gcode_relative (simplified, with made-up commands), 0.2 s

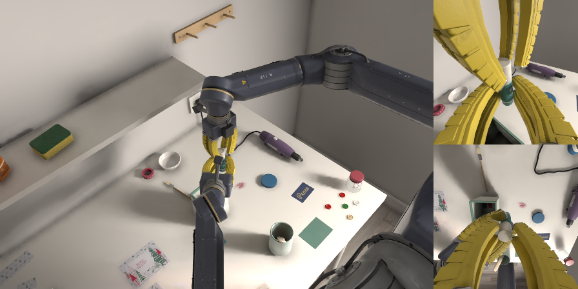R 625 75 249, 0 2 -100, 1 -100 -2, 26. L 630 72 199, 67 -68 -29, -71 -70 0, 21. Camera 30 485 1068, 57 -38 -73, -61 -79 -6

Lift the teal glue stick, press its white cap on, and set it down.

T1 G91 G1 X0.0 Y0.0 Z0.0 A0.0 B0.0 C0.0 S46.5
T2 G91 G1 X0.0 Y0.0 Z0.0 A0.0 B0.0 C0.0 S0.0
